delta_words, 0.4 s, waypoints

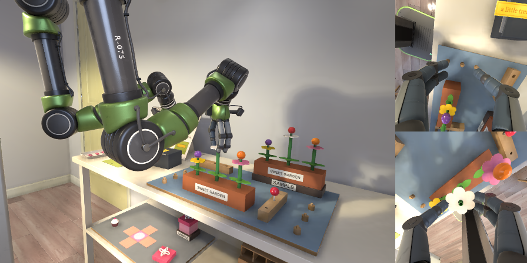R 71 165 720, 0 100 0, 33 0 -94, 46, tips 0 -32 145, 12 32 147, -12 31 147. L -117 189 882, -7 100 4, 51 0 86, 47, tips 0 33 145, 12 -31 147, -12 -32 147. Camera 1114, 0 16 99, 100 -3 0

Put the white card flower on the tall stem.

R up 1 tipaway 0 open 4t500497500i500503500m500503500 L right 0 tipaway 1 open 1t500500500i500500500m500500500
